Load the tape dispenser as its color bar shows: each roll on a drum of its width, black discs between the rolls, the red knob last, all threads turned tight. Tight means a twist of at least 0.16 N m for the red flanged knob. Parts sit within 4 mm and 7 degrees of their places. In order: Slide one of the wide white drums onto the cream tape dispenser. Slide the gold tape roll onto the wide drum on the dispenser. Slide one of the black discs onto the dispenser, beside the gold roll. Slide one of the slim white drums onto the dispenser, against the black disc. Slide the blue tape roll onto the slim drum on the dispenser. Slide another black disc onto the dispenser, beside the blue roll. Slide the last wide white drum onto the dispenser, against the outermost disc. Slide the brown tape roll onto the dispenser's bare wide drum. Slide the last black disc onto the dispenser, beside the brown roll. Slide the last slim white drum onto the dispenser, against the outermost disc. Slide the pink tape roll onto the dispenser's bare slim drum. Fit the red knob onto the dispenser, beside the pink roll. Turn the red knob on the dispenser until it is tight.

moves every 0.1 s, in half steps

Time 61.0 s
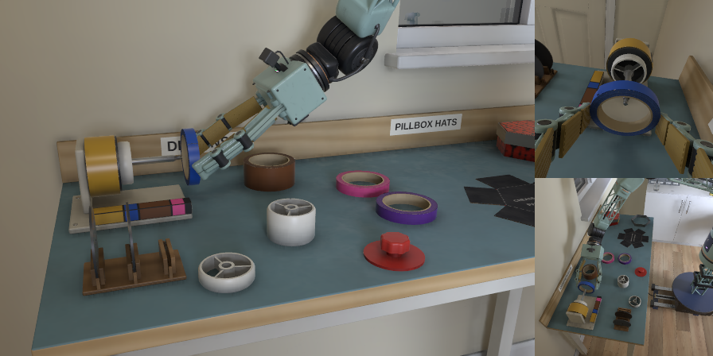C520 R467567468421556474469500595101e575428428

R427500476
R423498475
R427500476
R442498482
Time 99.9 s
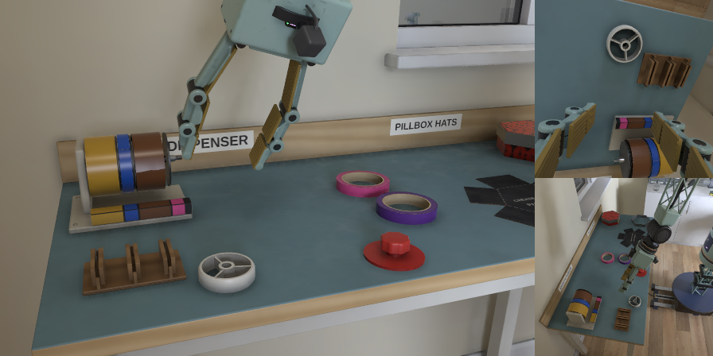C520 R486547414462587531411475461089e557365363

R529506434528448489500
R527508433526446489500
R525514432525446490500
R520528434522452493500
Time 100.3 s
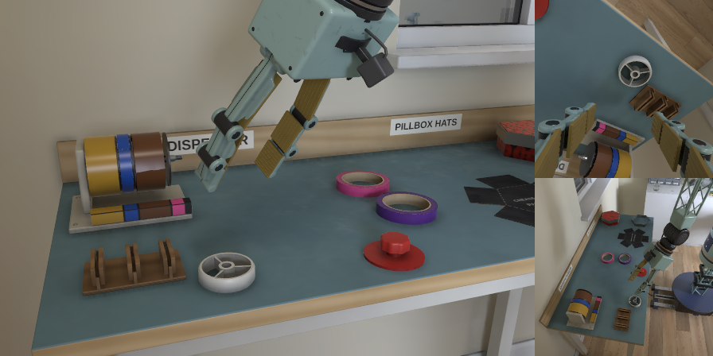C520 R492549399455583532434494425089e555364357

R514542442516458495500
R505544464507472495500
R497538487502488496500
R496524498
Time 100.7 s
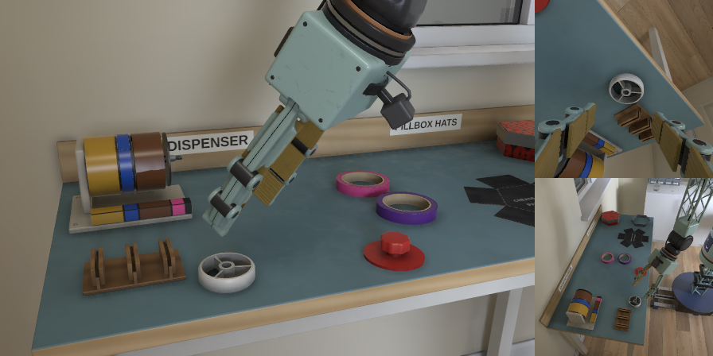C520 R493558392452583530448501415089e549371358

hold
hold
R500498500498500499500
hold
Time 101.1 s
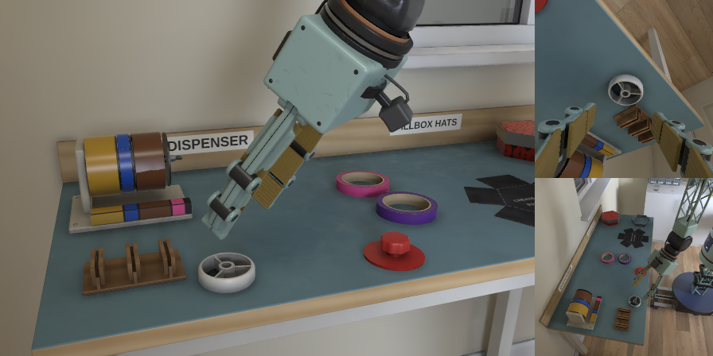C520 R492558392452583529448500415089e548371358

hold
R493518505
R484538510
R476556517
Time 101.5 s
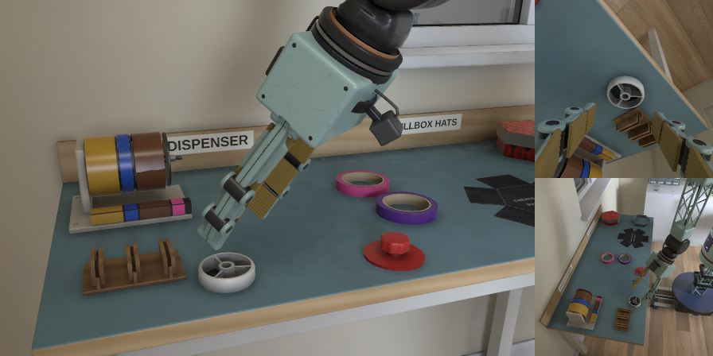C520 R490564394453583529448500415089e546375360

R474564516
R480564512
R487556509
R493540505
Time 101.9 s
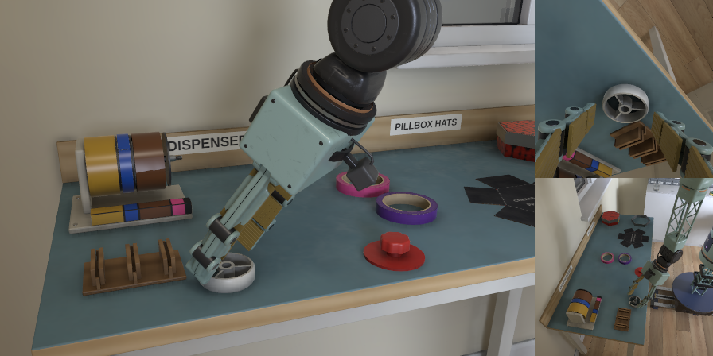C520 R486577397453583529448500415089e539388365

R497530501
R500516500
hold
hold
R500498500500500500473
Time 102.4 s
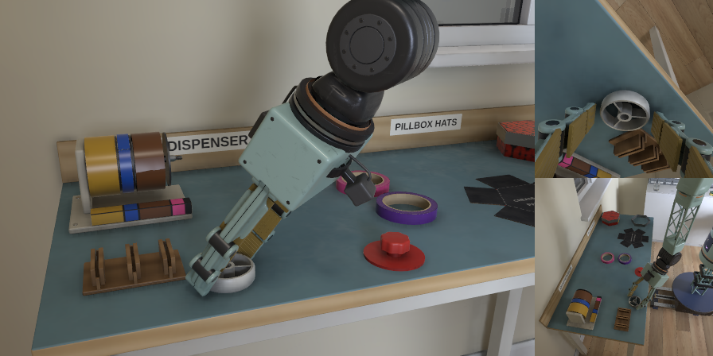C520 R486580397453583529448500415089e536392366

R500500500
hold
hold
hold
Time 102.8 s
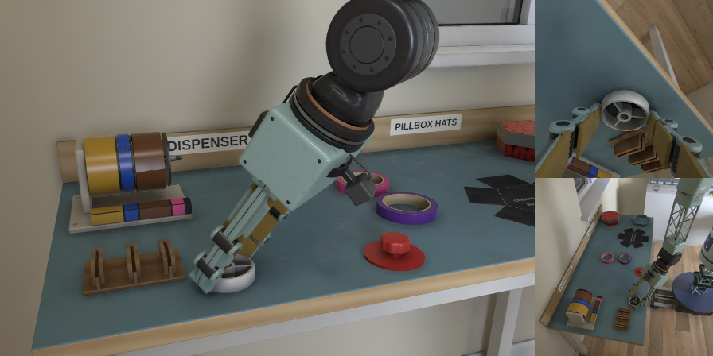C520 R486580397453583529448500415072e536392366

hold
hold
hold
R500478500
R500454504499504502500
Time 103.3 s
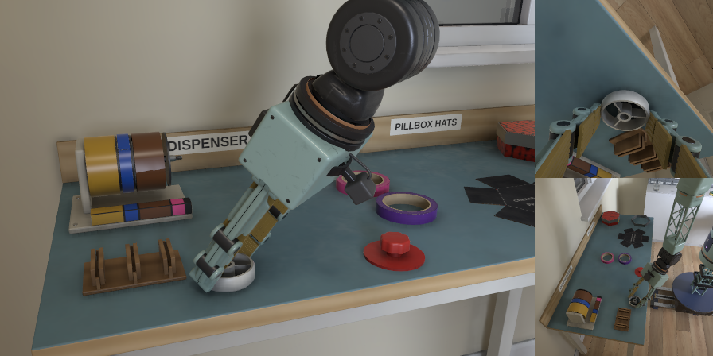C520 R486578397452583530448500415071e537390366

R501438521493520501500
R496440538485536499500
R496454552479546496500
R497472559477550497500
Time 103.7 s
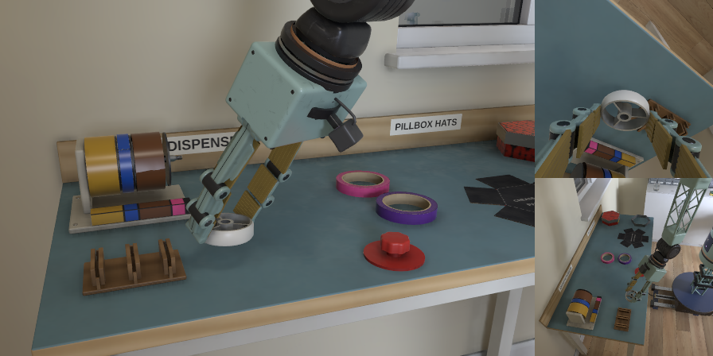C520 R486566404460586531429492430071e545379363

R493490562475552501500
R494496560472552502500
R494498555473548504500
R496500552474544507500
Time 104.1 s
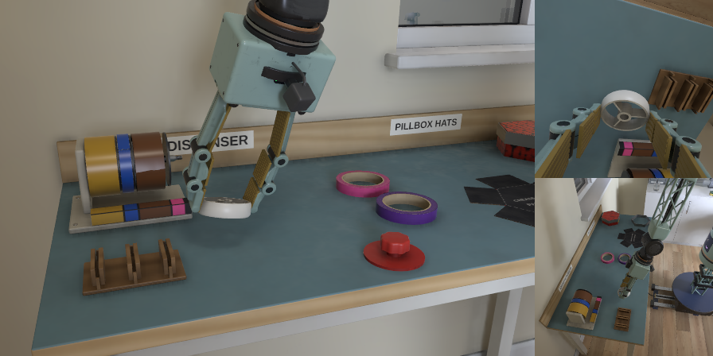C520 R485564417470592526408480465071e549378369

R495498554473544509500
R493496557469544509500
R492494556466546510500
R484492557466544514500
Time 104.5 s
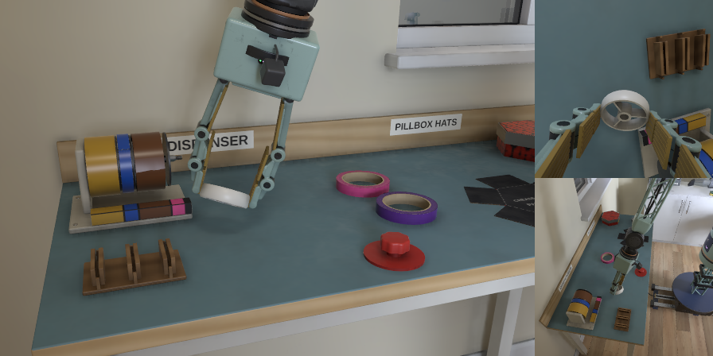C520 R484564429472595514405471505071e554382380

R491496554465542516500
R490496555462542517500
R492496556461542519500
R492498556461542519500
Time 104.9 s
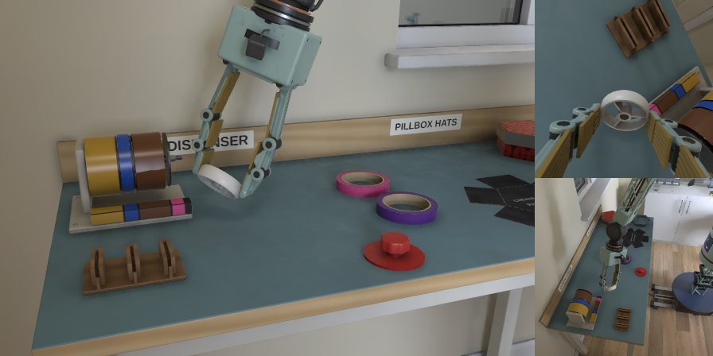C520 R483564440464593498416469544071e561388394

R492496556462540521500
R494498555461538523500
R494498555460538527500
R494498555460536527500
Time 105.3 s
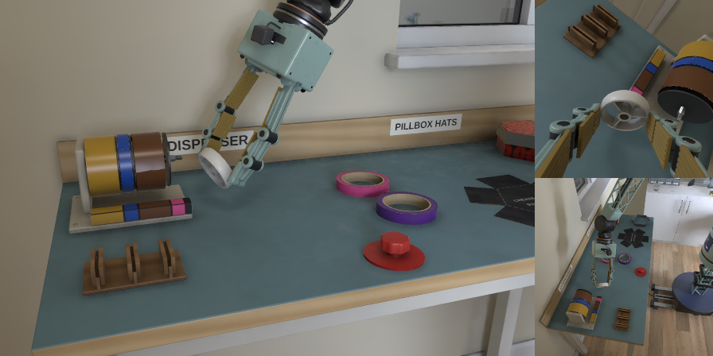C520 R482563452449585485438476575071e569398409

R492500556459534528500
R490502555458534530500
R484506557460532529500
R478510556467526530500
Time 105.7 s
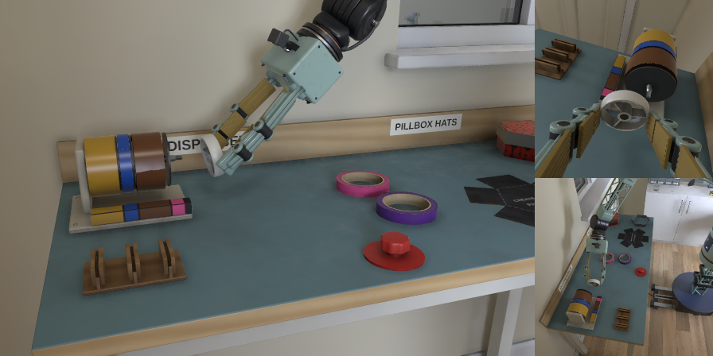C520 R479563465430567476462494592071e577413423

R471516539478518525500
R470518519489510517500
R479514503
R491508500
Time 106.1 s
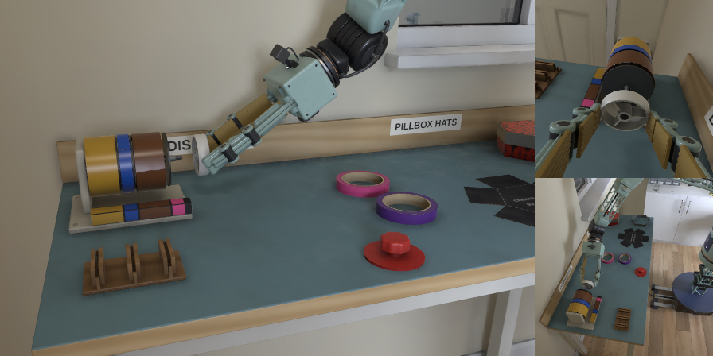C520 R474566470421556474470501595071e578426429

hold
hold
R483500494
R467500490
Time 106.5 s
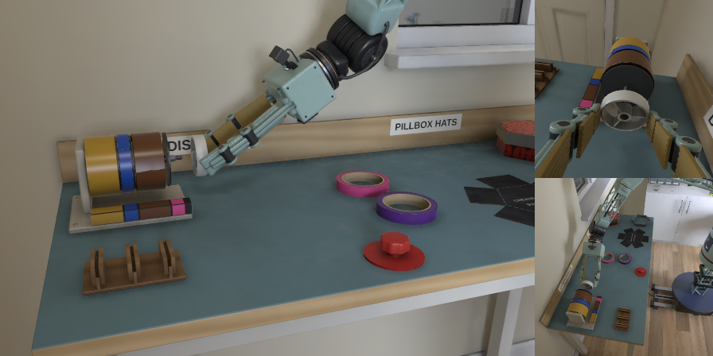C520 R473566470421555475470500595071e577426429

R463502488
R470502489
R473500491
R473500491
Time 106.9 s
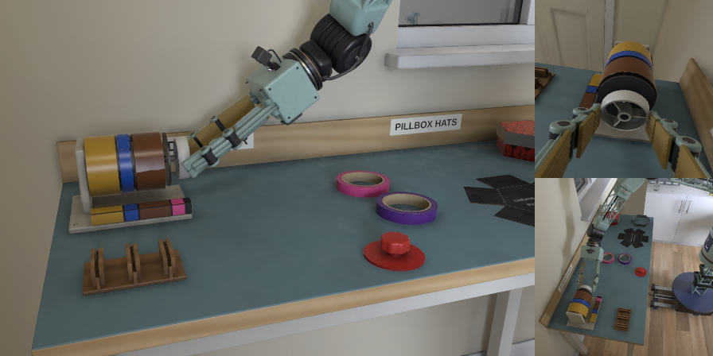C520 R465566467421556475470500595071e573427426

R473500491
R477500493
R487500495
hold
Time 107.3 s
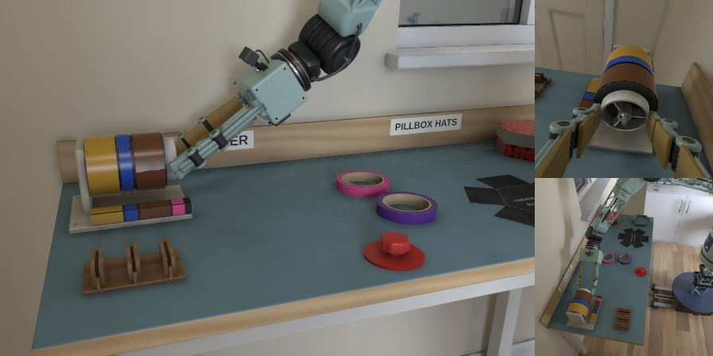C520 R461566466421556475470500595071e570428425

R500500500
hold
R500500500500500500516
hold
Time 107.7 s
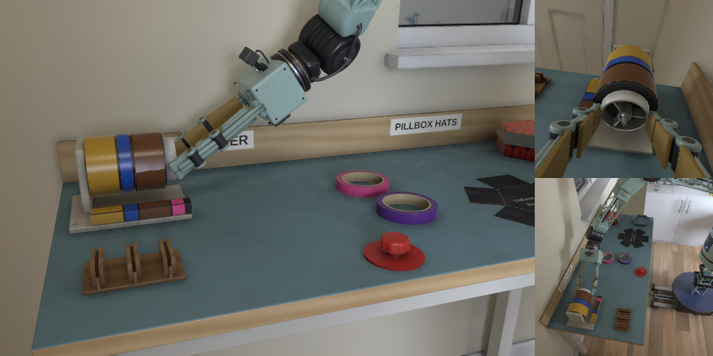C520 R461566466421556475470500595071e570428425

hold
hold
R502496501
R510478503
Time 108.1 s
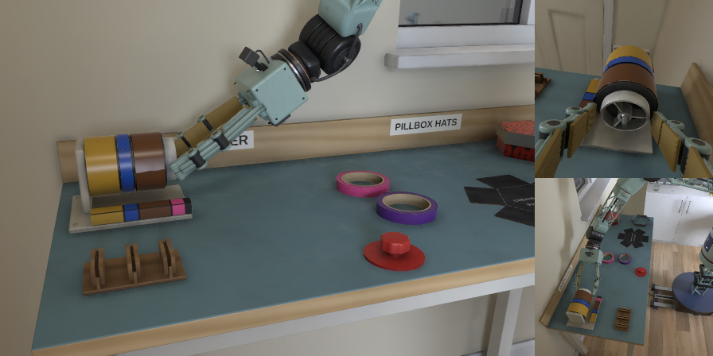C520 R461566466421556475470500596088e570428425

R523458507505500498529
R545446509521496490500
R561444508535492480500
R573458506545486473500
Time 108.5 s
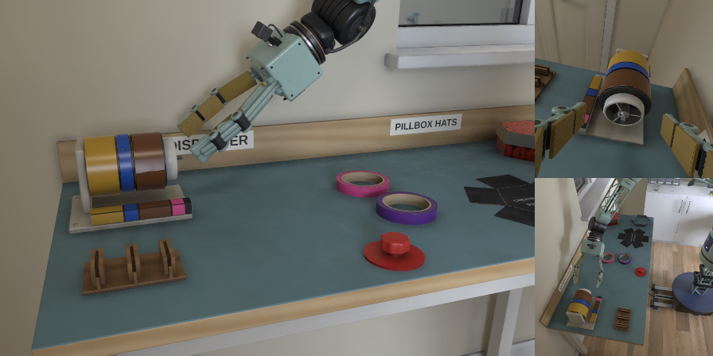C520 R470556468424563482468488594117e575411421

R582476506549482469500
R585492505551480465500
R586496503549478464500
R587500501549474462500
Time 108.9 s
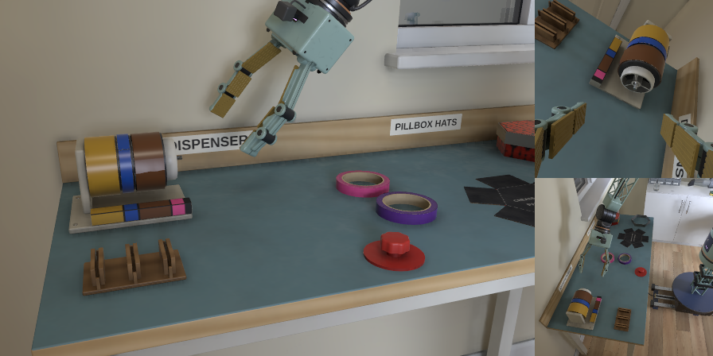C520 R488552469441581501451463579117e579390410

R584502502547474461500
R583500500547472461500
R585502500544472462500
R586502499542470461500
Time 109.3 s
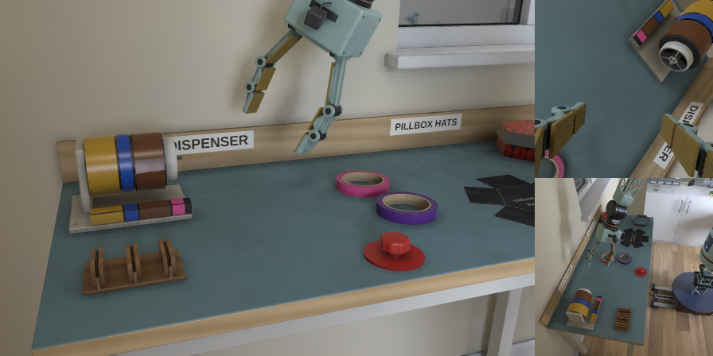C520 R507552470460590520426456551117e579378401

R584504498540470460500
R583506495538470461500
R586510494537470463500
R591514492535470462500
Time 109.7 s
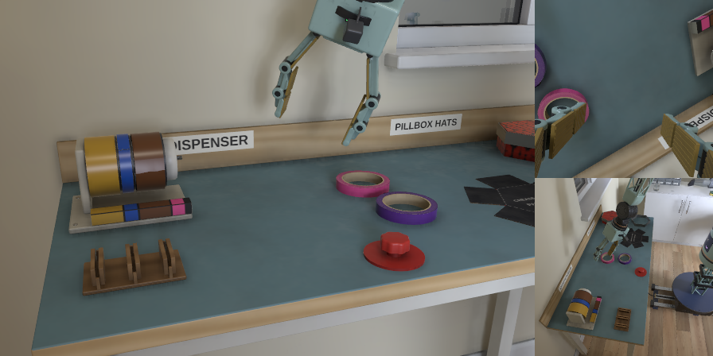C520 R523551471477590538407468520117e578372394

R589512496536470460500
R589516502532472460500
R581524508526474462500
R561532513519484471500
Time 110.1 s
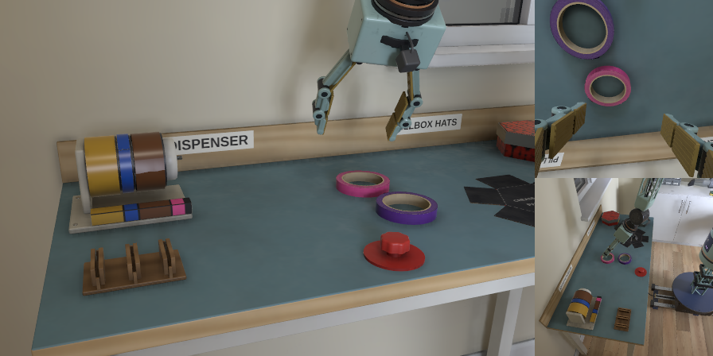C520 R542554471489584554401492492117e577373394

R533536510508494484500
R512526506503500490500
R504510504
R500502500
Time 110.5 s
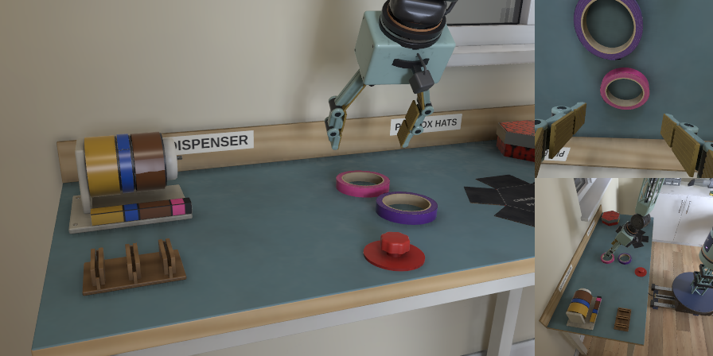C520 R546559472493582557401500489117e575377397

hold
hold
R499512506
R499530515
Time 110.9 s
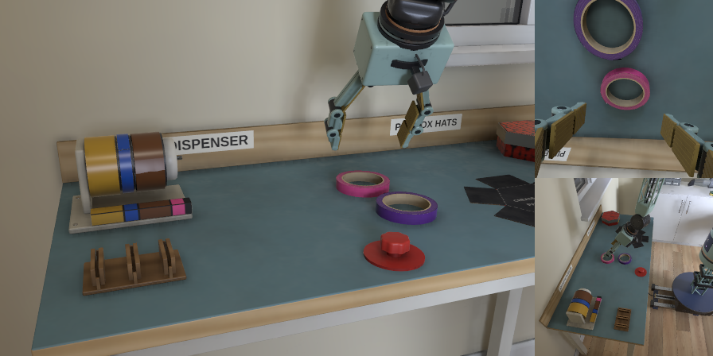C520 R546560473494582557401500489117e574378397

R498550526
R499562533
R498564530
R499558520
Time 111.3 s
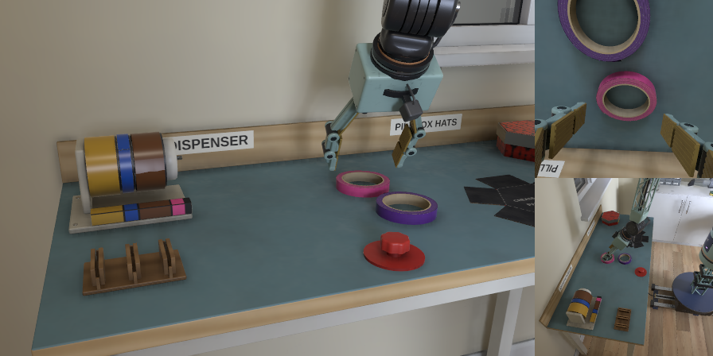C520 R546573479495582556401501490117e571390405

R497544510
R498534504
R499522502
hold
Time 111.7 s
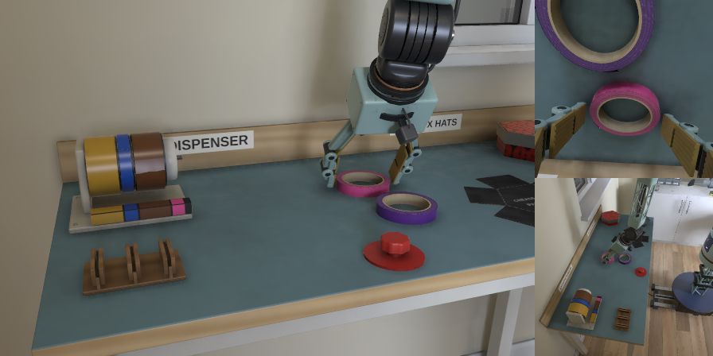C520 R545580481494582557401501490117e569397408

hold
R501498498500500500473
R500500500
hold
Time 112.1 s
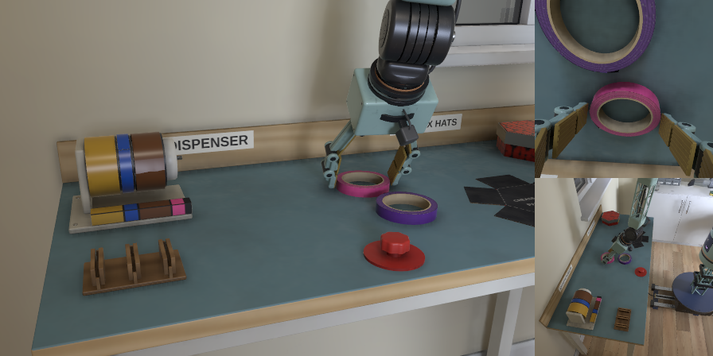C520 R546580481494582557401500489105e569397408

hold
hold
hold
hold
hold
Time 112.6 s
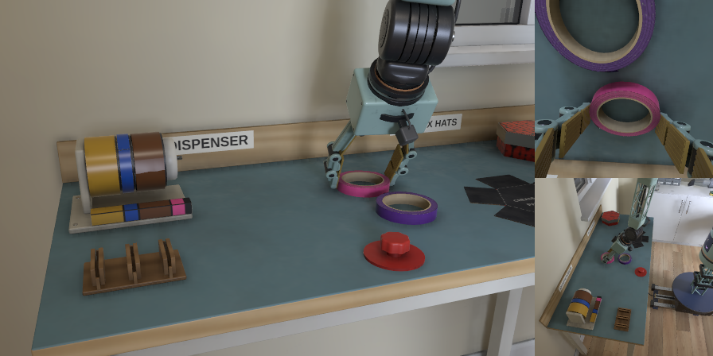C520 R545580481494582557401500489101e569397408

R498478499499500502500
R494454499497504505500
R481436497490516515500
R462438494480526526500
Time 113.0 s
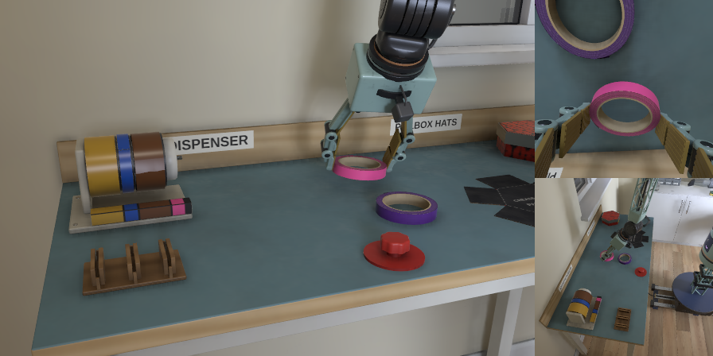C520 R542570480492584554400492498101e572389405

R445454493472532533500
R435472492468534536500
R428488492465534538500
R423492492462532539500
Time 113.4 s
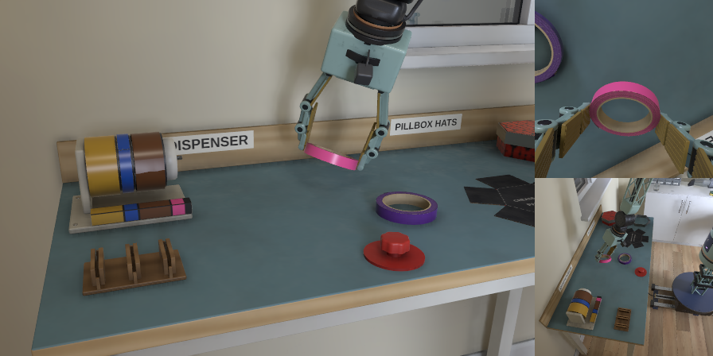C520 R529566477482591537409470529101e576383403

R421494496460532538500
R418490499460530536500
R419490497460528536500
R420492498459528537500
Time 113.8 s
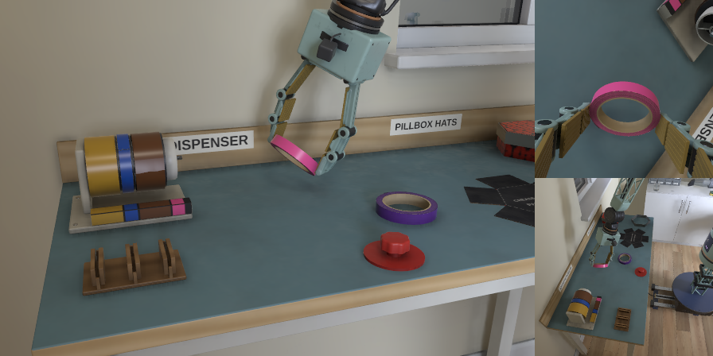C520 R513565475466592517428462559101e578387408

R420494498456528538500
R422494494454528537500
R426496492454526537500
R426496492453524539500
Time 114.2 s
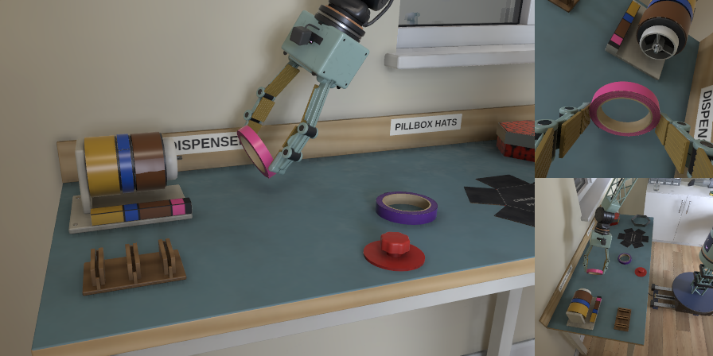C520 R496564474446584497452472583101e580397416

R426498492451522538500
R424502491451520538500
R428508488455516536500
R432512488460512531500
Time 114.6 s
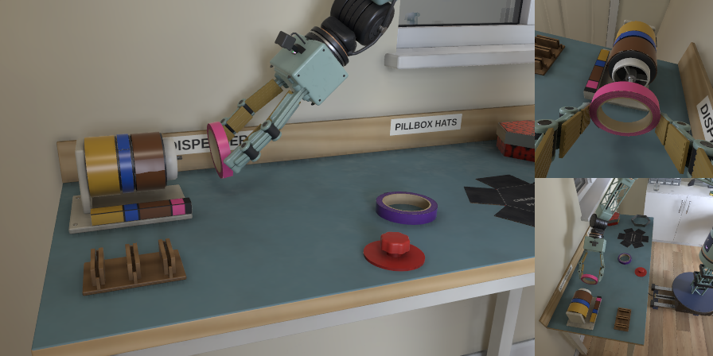C520 R480564472427566480468494595101e580414425

R446516488473506522500
R460516491488502514500
R480510495
R495504497
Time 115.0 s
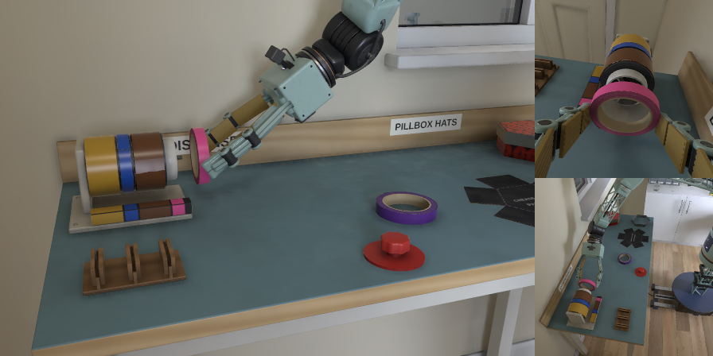C520 R473567470422557475470500595101e577426428

hold
hold
R480502495
R465502489
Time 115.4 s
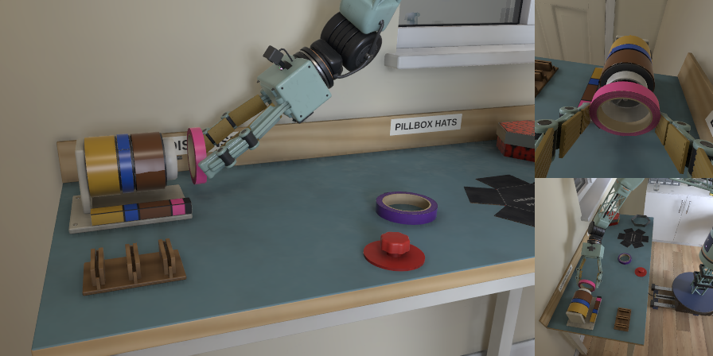C520 R470567469422557475470500595101e576426428

R460502486
R468500488
R473500491
R473500491
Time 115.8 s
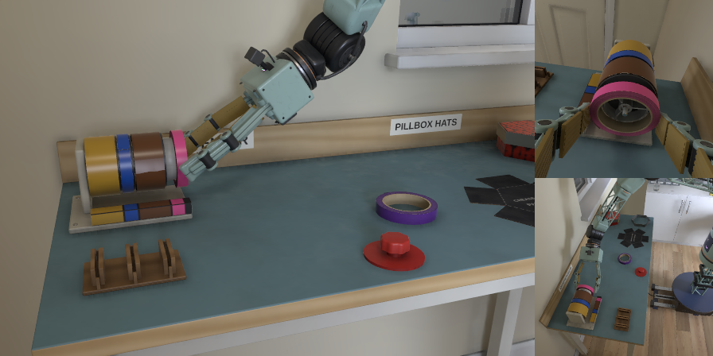C520 R463567467422557475470500595101e572427426

R477500493
R482500495
R490500497
hold
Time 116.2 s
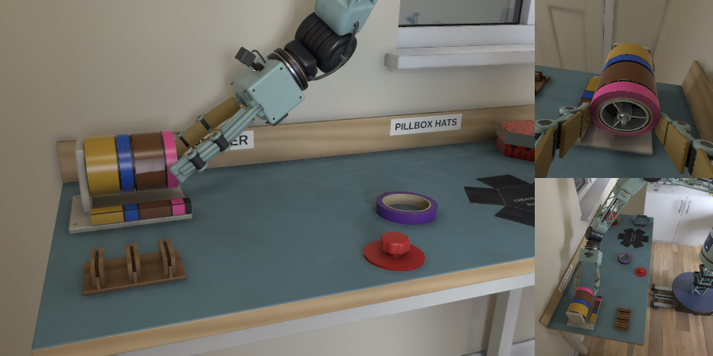C520 R460567466422558475470500595101e569428424

hold
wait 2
R500500500500500500515
hold
hold
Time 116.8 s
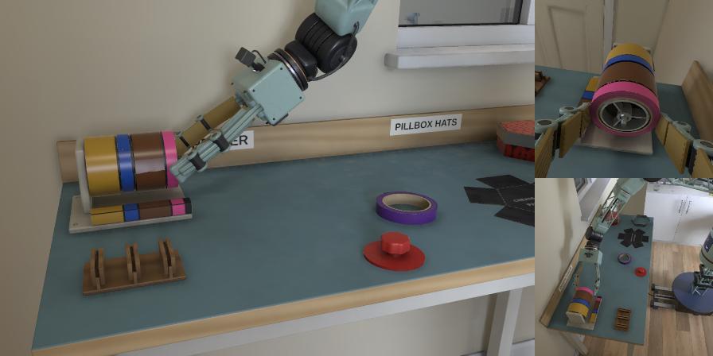C520 R460567466422557476470500595105e569428424

hold
R502496501
R510478503
R521458502503498499460
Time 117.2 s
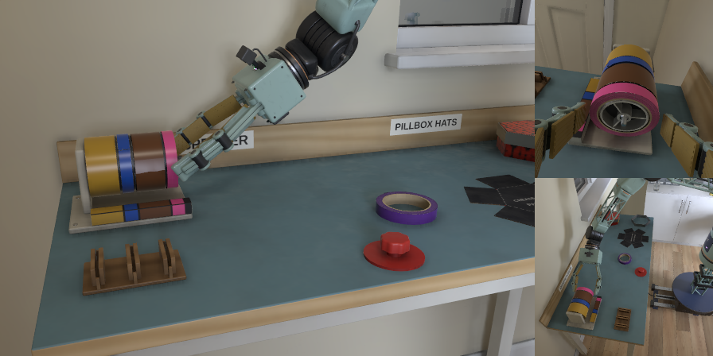C520 R461565466422557476470500595116e570426424

R544444493515490492460
R563442482525478486460
R575456466532468480500
R579482455538460474460
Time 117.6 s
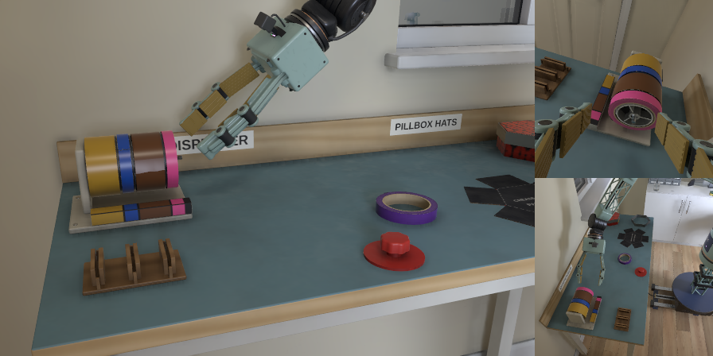C520 R473554462429567477458486590093e575407419

R577496445539454472466
R577498445536452473500
R576502447534452472500
R575502446533450474500
